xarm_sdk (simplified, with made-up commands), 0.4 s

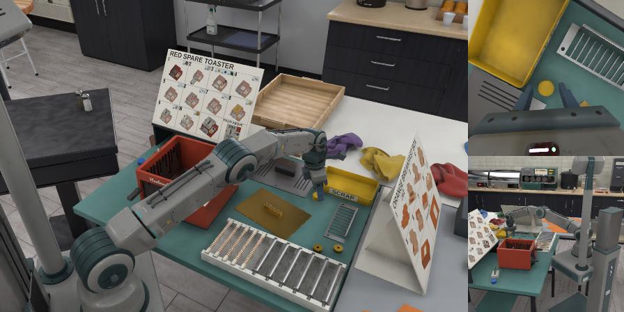R 771 230 31, 20 -6 -98, -27 -96 0, 52. Base. Camera 136 -634 913, 28 77 -58, 94 -35 0
arm.set_servo_cartesian([770.9, 230.1, 31.0, -180.0, -12.0, -15.9])
arm.set_gripper_position(405)
base.move(0.0, 0.0, 0.0)

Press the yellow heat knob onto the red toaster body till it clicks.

arm.set_servo_cartesian([770.6, 230.2, 17.8, -180.0, -11.9, -15.9])
